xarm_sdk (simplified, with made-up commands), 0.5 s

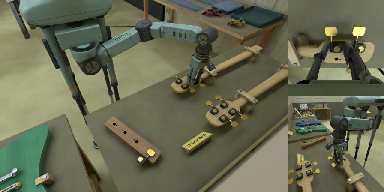R 535 489 96, -1 2 -100, 9 -100 -2, 47. Base. Camera 1001 -50 665, -62 30 -73, 45 89 -1
arm.set_servo_cartesian([535.2, 489.4, 96.2, -178.9, 0.7, 5.0])
arm.set_gripper_position(336)
base.move(0.0, 0.0, 0.0)

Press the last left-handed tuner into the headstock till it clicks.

arm.set_servo_cartesian([535.2, 486.9, 110.5, -179.5, 0.2, 5.7])
arm.set_gripper_position(53)
base.move(-0.1, -0.1, 0.0)
